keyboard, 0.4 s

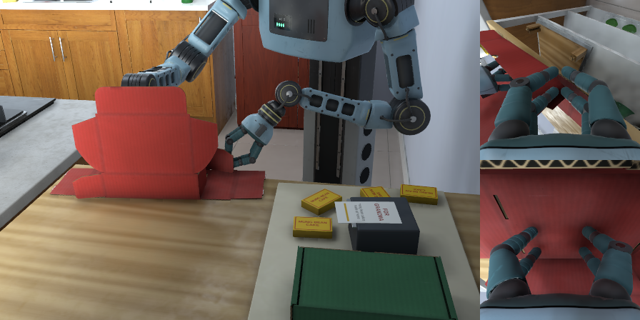R -255 594 1136, -2 98 -20, 100 0 -10, 64, tips 18 -40 131, 19 40 131, -19 40 131, -19 -40 131. L -42 588 1211, -68 70 -22, 73 68 -7, 3, tips 19 10 131, 19 -10 131, -19 -10 131, -19 9 131. Base. Camera 616, -2 44 90, 100 3 0

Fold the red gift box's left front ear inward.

R> z9 L> a31 r2 s39 i4 l2
